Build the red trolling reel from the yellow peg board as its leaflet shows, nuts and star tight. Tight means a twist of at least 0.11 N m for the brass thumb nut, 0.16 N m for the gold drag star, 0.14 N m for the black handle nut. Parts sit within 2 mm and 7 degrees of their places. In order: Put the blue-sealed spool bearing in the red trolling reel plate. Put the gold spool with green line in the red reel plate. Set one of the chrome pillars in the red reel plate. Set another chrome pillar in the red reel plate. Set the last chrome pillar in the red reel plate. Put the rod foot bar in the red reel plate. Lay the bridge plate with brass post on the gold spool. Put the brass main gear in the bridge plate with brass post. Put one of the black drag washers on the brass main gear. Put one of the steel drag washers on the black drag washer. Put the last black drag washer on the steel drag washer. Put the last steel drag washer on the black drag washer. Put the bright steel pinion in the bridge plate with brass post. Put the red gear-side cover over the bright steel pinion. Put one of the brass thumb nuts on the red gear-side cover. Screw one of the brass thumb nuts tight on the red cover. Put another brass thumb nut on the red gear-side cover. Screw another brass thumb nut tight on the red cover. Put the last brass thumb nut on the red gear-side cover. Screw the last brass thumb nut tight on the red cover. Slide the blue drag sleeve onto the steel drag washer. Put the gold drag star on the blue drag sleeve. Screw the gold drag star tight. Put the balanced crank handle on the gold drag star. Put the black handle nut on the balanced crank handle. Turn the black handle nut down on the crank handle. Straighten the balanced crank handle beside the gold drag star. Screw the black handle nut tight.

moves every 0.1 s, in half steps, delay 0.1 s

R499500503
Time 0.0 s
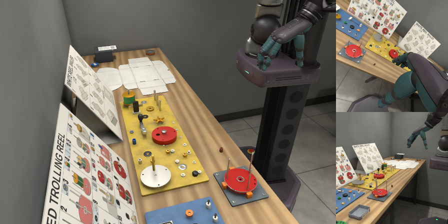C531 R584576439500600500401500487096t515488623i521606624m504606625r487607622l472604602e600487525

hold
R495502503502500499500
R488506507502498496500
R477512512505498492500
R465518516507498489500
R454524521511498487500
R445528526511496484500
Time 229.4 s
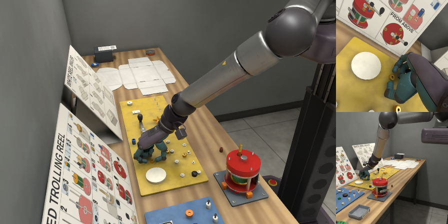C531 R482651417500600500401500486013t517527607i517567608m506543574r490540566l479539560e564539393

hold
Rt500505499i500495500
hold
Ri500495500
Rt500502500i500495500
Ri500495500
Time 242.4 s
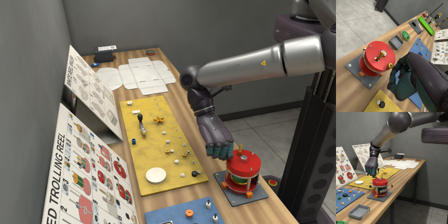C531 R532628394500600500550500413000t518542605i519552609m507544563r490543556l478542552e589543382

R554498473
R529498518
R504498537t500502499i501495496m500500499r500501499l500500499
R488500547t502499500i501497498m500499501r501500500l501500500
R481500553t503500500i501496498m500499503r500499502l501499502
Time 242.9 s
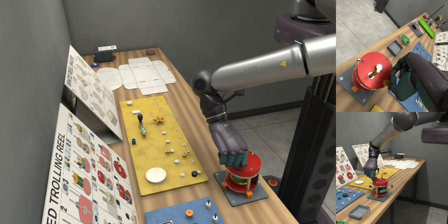C531 R539627387500600500551500414000t515542605i519552608m507545562r489543556l478542551e597541379

R480502556t504502499i502494496e466522513
R478502553t504503499i502493496m500500501r500500501l500500501
R473502540i501489494m500500499r500500499l500500499
R469504526t501502500r500501498
R477502512m500501498l500500499
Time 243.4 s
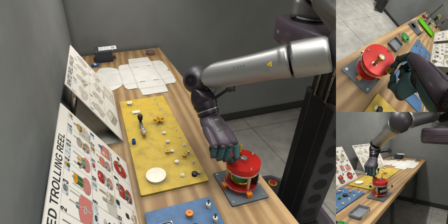C531 R534627393500600500550500413000t518544604i521555610m507544565r490543557l478541552e590543381

Rt501504498
hold
hold
hold
R501498502t501503499i501495497m500500499r500501499l500501499
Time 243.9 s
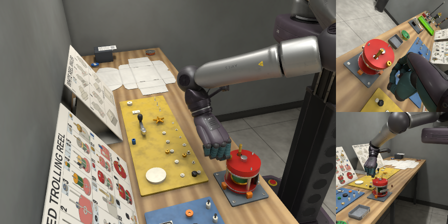C531 R531628395500600501550500413000t517542605i519552608m507545563r490543556l478541551e587544383

R514498480t501500500i501498498m500499501r500499500l501500500
R536498439m500499503r500499502l501499502
R555498428t500499500m500499504r500498503l501499503e567482479
R559498455m500499503r500499503l501499503e564488483
R544498499m500500502e537500492
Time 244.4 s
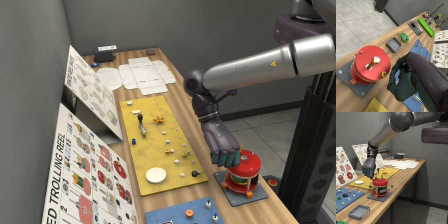C531 R536628386500600500550500414000t517541605i520552608m507544566r490542558l478541553e592542380

R517498529m500500502r500500501e503504501
R494498541r500500501e483510506
R483500550t503502500i501496497
R479500555t504503499i501494496m500500498r500500499l500500499
R480502556m500500497r500501497l500501498
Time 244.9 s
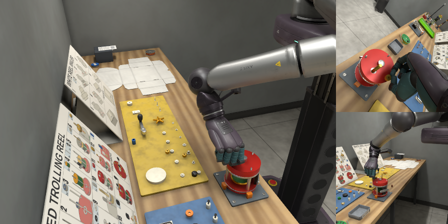C531 R537627390500600500550500414000t514543604i520553608m507544568r490542560l479540554e595542380

R476504549i500490495
R468506533502500499500m500501497r500501498l500501498
R484502489r500501498e489504504
R515500435t501503499i502491495e529490490
R542500421e559484481
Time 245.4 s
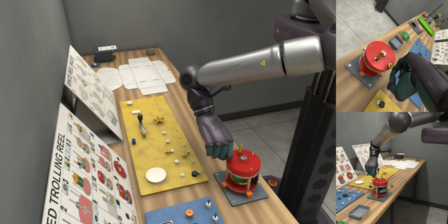C531 R532627394500600500550500413000t518542604i519552609m507545563r490543556l478541552e588543382

R555500451e560486483
R543498498e537496492
R516498530t500503500i500495497m500501498r499501499l500501499e509506499
R493498544t500500501i500497498m499500500r499500500l501500500
R482502552m500499503r500499502l501499502
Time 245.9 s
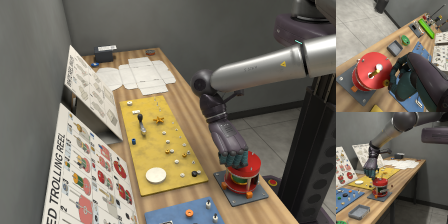C531 R539627387500600500551500414000t516543604i519553609m507546562r490544556l478542551e597541379

R480502556t503500500i501494496m500499504r500498503
R481504558t503502499i501492495m500500502r500499501
R475506548t503502499m500500499r500500499l500500499
R468506528t501503499m500500498r500501498l500501499
R484502484t501503499l500501499
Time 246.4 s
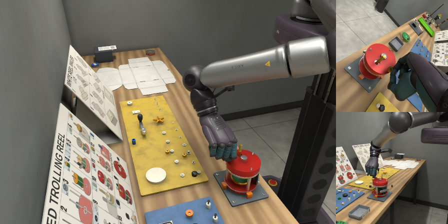C531 R534627395500600500550500413000t517543604i519554609m507545565r490542557l478541552e590543381

R515500435i502491495m500501499l500501499e533492489
R543498423
R556498453m500500499
R543498498
R516498530t500502499i499495496m500500498r500501499l500500499
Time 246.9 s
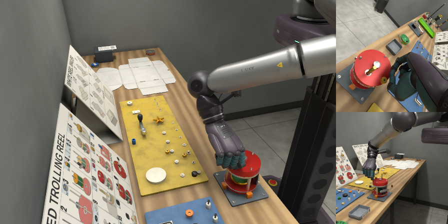C531 R539627386500600500551500414000t518542605i521552609m507545563r490543556l478542551e595542380

R492498542t501500500i499497498m500500501r499500500l501500500
R481500551t502499500i500498498m500499503r500499502l501499502
R479502555t503501500i501495497m500499504r500499503l501499503
R479504559t504502499i502493496m500500502r500500501l500499501e466520513
R475506548i502490495m500501499l500500499e466520513
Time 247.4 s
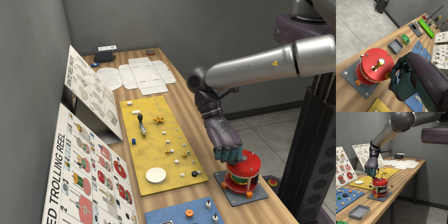C531 R537627391500600499551499414000t515544604i519556610m507544565r490542558l478541553e593542380

R466508532r500501498e464516514
R482510501t500501500i498483491m500500498l500501499e487508505
R518502452e529490490
R546498433m500500499r500500499e559484481
R556498450i501493495
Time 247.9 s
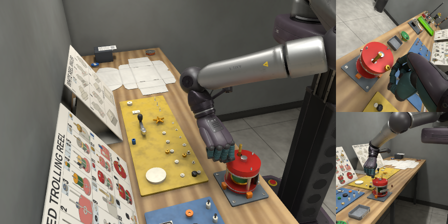C531 R534627391500600500550500413000t517542605i520552608m507545563r490543557l478542551e590544382

R543500493t502504498
R516500527
R492498542t501500500i498498498m500500499l501500499
R482500552m500500501r500499501l501499501
R477502556i498498499m500499503r500499502l501499502
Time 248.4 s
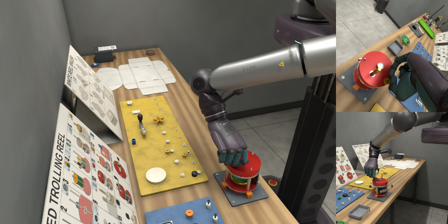C531 R539627388500600500551500414000t514543604i521552607m507545563r490543556l478542551e596542380

R477504558t504501500i500495498m500499504r500499503l501499503
R470506548t504503500i501489495m500500501r500500501l500500501e452498513
R463506532m500501499r500501499l500501499e449488512
R468504512m500501498r500501498
R477500497m500500498r500501498l500501498
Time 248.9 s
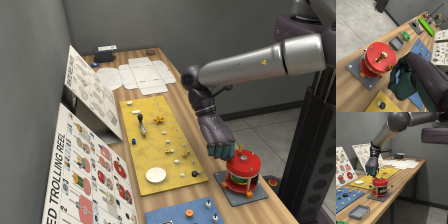C531 R533627396500600500550500413000t517543605i519553609m507545565r490543558l478541553e588542382

R490498495
Ri502492495m500500499
Rt501504498
hold
Ri499493495
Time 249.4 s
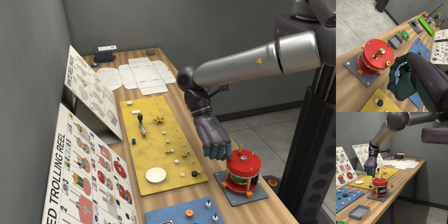C531 R531627395500600500550500414000t518542605i522552609m507545563r490543556l478542551e585541382

Rt500500499i498497496m500500502r500499501l500499501
Rt500492500i498506498m500499507r500498506l501499503
Rt500486502i498514499m500499507r500499506l501498507
Ri498514500m500500506r500499504l501498506
Ri498509501m500500506r500500502
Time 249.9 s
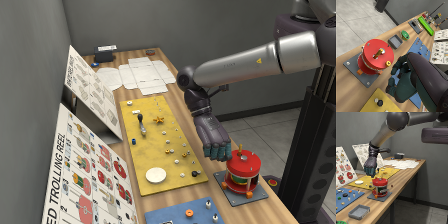C531 R531627395500600500550500414005t518532606i519561607m507544570r490542562l479540556e585541382

Rt500498500i499502500r500500502l500500502
Rr500500502l500500502
R503498501r500500502
R507498496500492500500
R513496487500480500500r500499501
R522496475500466500500
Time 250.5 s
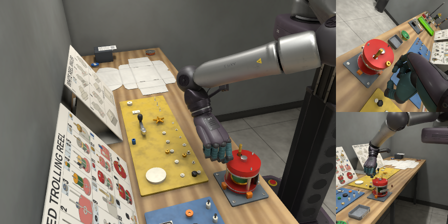C531 R531627394500600500551500414012t518528606i518566608m507544575r490541565l479539560e585541382

R528496469500456500500r500499501e519496493
R531496474498454501500e512484493
R530496487498458501500e505472492
R525496503500468500500e497472495
R522498513500476500500e498480497
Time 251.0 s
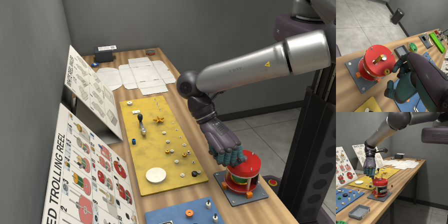C531 R536627389500600500573500431012t518528606i518566608m507544575r490540566l479539560e588539381

R517498518500482500500
R515498517500484500500
R512498512
hold
hold
